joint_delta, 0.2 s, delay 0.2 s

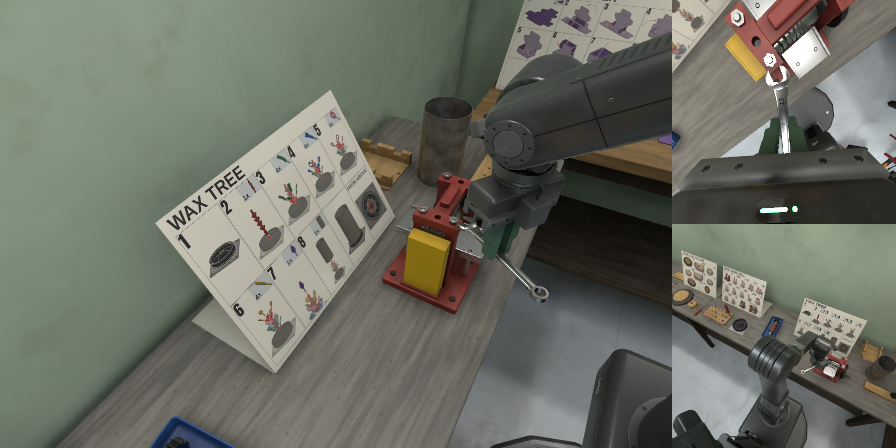R joints 5 14 113 0 54 -151, 368 -92 187, 0 0 -100, -55 -83 0, 13. Torso joints 454. Camera 327 355 626, 42 -59 -69, -84 -54 -5

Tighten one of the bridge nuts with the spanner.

R501507505499488502487
